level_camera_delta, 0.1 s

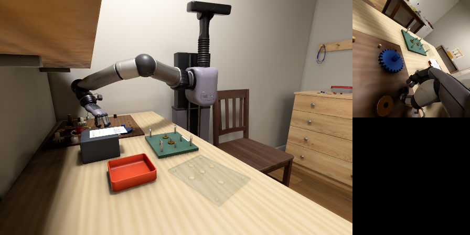R -320 224 669, 0 100 0, 86 0 -52, 26, tips 13 21 104, 20 59 105, 5 59 105, -8 34 55. Base. Camera 1043, 0 25 97, 100 0 0

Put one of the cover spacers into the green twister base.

R499511499500500501499t500501500m500499500r500500500
